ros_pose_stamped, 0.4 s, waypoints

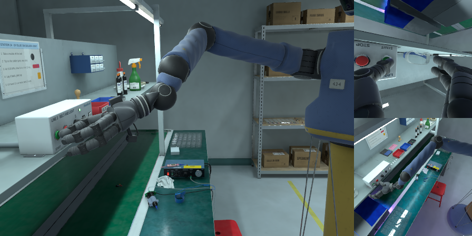R 1236 -246 532, 93 -23 -30, 24 97 0, 96, tips 0 -59 177, 15 60 178, -15 60 178. Camera 1489 450 722, -64 -74 -21, -75 66 -3
pose: {position: {x: 1.2359, y: -0.2461, z: 0.5321}, orientation: {x: 0.096, y: 0.800, z: -0.070, w: 0.588}}
gripper: {position: 0.0960}
thumb: {thumb_x: 0.0000, thumb_y: -0.0589, thumb_z: 0.1770}
index: {index_x: 0.0152, index_y: 0.0596, index_z: 0.1780}
middle: {middle_x: -0.0152, middle_y: 0.0596, middle_z: 0.1780}

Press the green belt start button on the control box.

pose: {position: {x: 1.1812, y: -0.2533, z: 0.5058}, orientation: {x: 0.070, y: 0.809, z: -0.074, w: 0.578}}
gripper: {position: 0.0845}
thumb: {thumb_x: 0.0000, thumb_y: -0.0506, thumb_z: 0.1769}
index: {index_x: 0.0152, index_y: 0.0476, index_z: 0.1780}
middle: {middle_x: -0.0152, middle_y: 0.0476, middle_z: 0.1780}
